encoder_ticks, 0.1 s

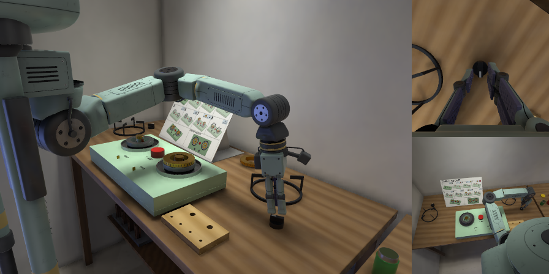R joints -3 102 92 104 83 76 -28, 561 -415 66, 5 -17 -98, -95 -30 0, 27. Torso joints 618. Base. Camera -51 -640 445, 76 57 -31, 61 -79 3
2010,3213,3095,3236,2995,2915,1724,27,618,0,0,2048

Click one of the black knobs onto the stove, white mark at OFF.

2010,3210,3098,3237,2999,2912,1723,27,618,0,0,2048
